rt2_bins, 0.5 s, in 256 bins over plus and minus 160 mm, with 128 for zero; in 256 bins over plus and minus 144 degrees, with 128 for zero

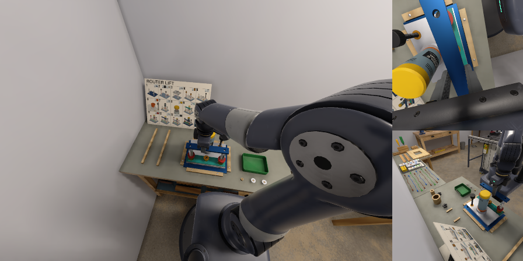R 329 177 182, 0 0 -100, -100 1 0, 29. Base. Head 9 52. Camera 15 166 707, 61 9 -79, 15 -99 0

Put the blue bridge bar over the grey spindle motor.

0 128 128 123 128 128 128 255 128 128 128 128 128
